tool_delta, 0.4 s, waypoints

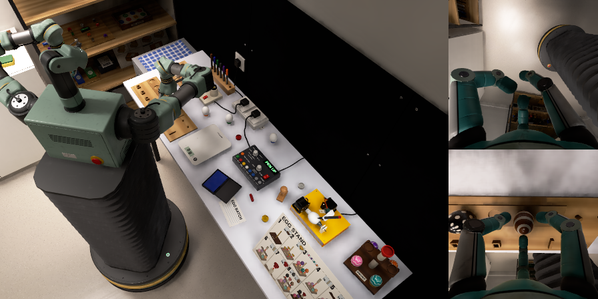R -282 1313 1251, 0 100 0, 8 0 -100, 49, tips 0 -32 147, 29 17 147, -28 17 146. L -715 1095 1217, 0 100 0, 98 0 -19, 10, tips 0 0 147, 16 -10 109, -16 -10 108. Base. Camera 1362, 0 81 58, 100 0 0

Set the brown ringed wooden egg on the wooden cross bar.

R500500513500500500501t500500500i500500500m500500500 L500500500500500500501t500500500i500500500m500500500 B500500500
